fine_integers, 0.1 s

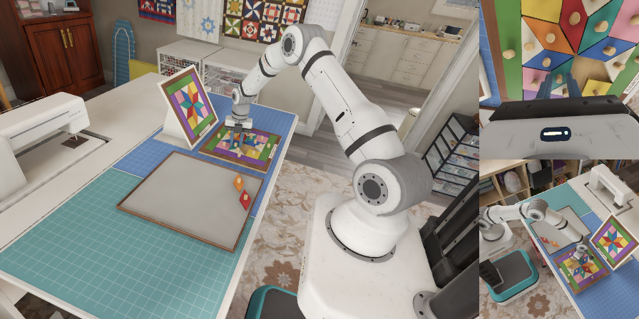R 511 -444 38, 0 -1 -100, -96 -27 0, 28. Base. Camera 270 488 662, 18 -78 -59, -94 -31 12
51141,-44353,3795,25019,-18927,68,2845,0,0,0

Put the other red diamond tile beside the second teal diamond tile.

51155,-44356,4468,25015,-18928,75,2845,-11,0,0
